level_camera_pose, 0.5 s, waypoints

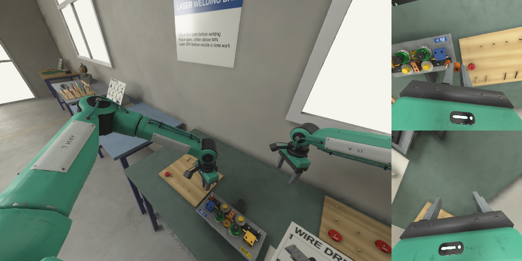R 393 498 416, 1 100 0, -11 0 99, 78. L 44 553 392, 1 100 0, -46 1 89, 17. Base. Camera 689, 0 55 84, 100 0 0
R598624354501600500489500599078 L511638348501600500454501589017 B500500500

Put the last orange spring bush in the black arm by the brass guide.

R599625354500600500489500599078 L548635317501600499454501589008
